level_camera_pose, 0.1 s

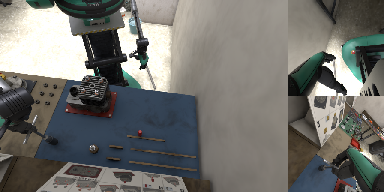R -360 549 158, 15 99 -1, -98 15 12, 2, tips 14 36 124, 24 53 126, 6 53 126, -10 42 57, -22 41 52. L -1 886 776, -44 76 48, -61 -65 46, 96, tips 15 12 123, 21 -106 124, 4 -106 125, -13 -107 122, -28 -104 102. Base. Camera 1522, 5 87 48, 100 -6 0
R410637290515599499402515512002t500500500i500500500m500500500r500500500l500500500 L500722444456576548439435546096t500500500i500500500m500500500r500500500l500500500 B500500500

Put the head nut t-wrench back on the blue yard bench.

R410639290515599499402515512000t500507498i499497499m500496498
